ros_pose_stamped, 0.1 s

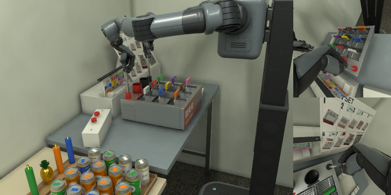R 592 -208 291, -14 18 -97, 58 -78 -22, 4, tips 12 36 123, 24 57 125, 6 55 123, -14 43 56. L 600 65 289, 14 17 -97, 57 79 22, 0, tips 29 -49 119, 25 -61 125, 6 -46 120, -14 -43 56. Base. Camera -81 1285 741, 39 -83 -40, -91 -40 -5
right_pose: {position: {x: 0.5920, y: -0.2076, z: 0.2914}, orientation: {x: -0.943, y: -0.314, z: 0.039, w: 0.106}}
right_gripper: {position: 0.0038}
right_thumb: {thumb_x: 0.0124, thumb_y: 0.0358, thumb_z: 0.1234}
right_index: {index_x: 0.0244, index_y: 0.0572, index_z: 0.1248}
right_middle: {middle_x: 0.0056, middle_y: 0.0549, middle_z: 0.1234}
right_ring: {ring_x: -0.0136, ring_y: 0.0428, ring_z: 0.0564}
left_pose: {position: {x: 0.5998, y: 0.0650, z: 0.2894}, orientation: {x: 0.307, y: 0.945, z: 0.105, w: 0.040}}
left_gripper: {position: 0.0000}
left_thumb: {thumb_x: 0.0290, thumb_y: -0.0485, thumb_z: 0.1189}
left_index: {index_x: 0.0248, index_y: -0.0614, index_z: 0.1252}
left_middle: {middle_x: 0.0056, middle_y: -0.0462, middle_z: 0.1200}
left_ring: {ring_x: -0.0136, ring_y: -0.0433, ring_z: 0.0562}
base: {forward: 0.0000, left: 0.0000, turn_left: 0.000}

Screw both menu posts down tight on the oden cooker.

right_pose: {position: {x: 0.5915, y: -0.2090, z: 0.2902}, orientation: {x: -0.978, y: -0.175, z: 0.027, w: 0.110}}
right_gripper: {position: 0.0050}
right_thumb: {thumb_x: 0.0154, thumb_y: 0.0348, thumb_z: 0.1234}
right_index: {index_x: 0.0244, index_y: 0.0584, index_z: 0.1249}
right_middle: {middle_x: 0.0056, middle_y: 0.0559, middle_z: 0.1234}
right_ring: {ring_x: -0.0135, ring_y: 0.0413, ring_z: 0.0567}
left_pose: {position: {x: 0.5984, y: 0.0621, z: 0.2922}, orientation: {x: 0.455, y: 0.883, z: 0.101, w: 0.053}}
left_thumb: {thumb_x: 0.0270, thumb_y: -0.0425, thumb_z: 0.1209}
left_index: {index_x: 0.0248, index_y: -0.0624, index_z: 0.1252}
left_middle: {middle_x: 0.0056, middle_y: -0.0503, middle_z: 0.1217}
left_ring: {ring_x: -0.0134, ring_y: -0.0433, ring_z: 0.0562}
